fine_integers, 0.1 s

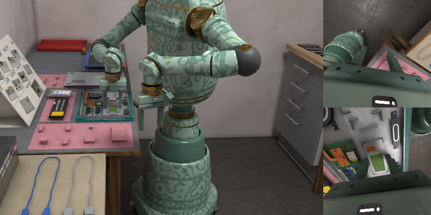R 347 -9 820, 0 0 -100, -94 35 0, 50. L 349 360 895, 0 -1 -100, 100 0 0, 60. Base. Camera 853 1350 1446, -44 -80 -40, -89 46 5
34660,-857,82050,17926,-25795,-4,5014,34901,35985,89517,22172,22246,-108,5963,0,0,0

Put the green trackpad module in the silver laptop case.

34684,-842,82160,17946,-25814,26,6018,34910,35975,89520,22173,22249,-108,5963,-4,0,1
